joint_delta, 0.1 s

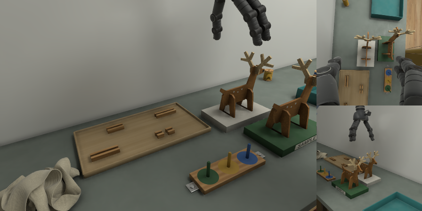R joints 147 30 -140 115 -77 41 -7, 622 -305 283, -18 -23 -96, -93 37 8, 150, tips 0 -89 177, 15 84 179, -15 84 179. Torso joints 565. Base. Camera 358 310 392, 62 -63 -46, -74 -67 -7

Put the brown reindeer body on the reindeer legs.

R501497502497497505497503t500497499i500507499m500507499 B500500500
